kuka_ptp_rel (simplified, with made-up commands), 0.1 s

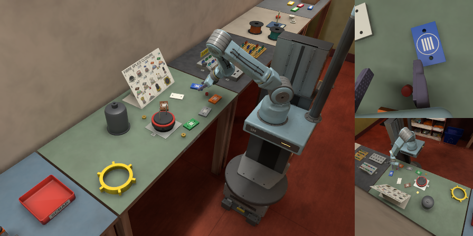R joints 58 52 -52 137 112 74 22, 37 -469 62, 18 -67 -72, -97 -26 0, 65. Torso joints 517. Camera 1303 264 1040, -61 -45 -66, -60 80 0

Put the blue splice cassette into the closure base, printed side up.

PTP_REL {A1 1.30, A2 0.13, A3 0.15, A4 -0.87, A5 -1.27, A6 0.36, A7 -0.23}
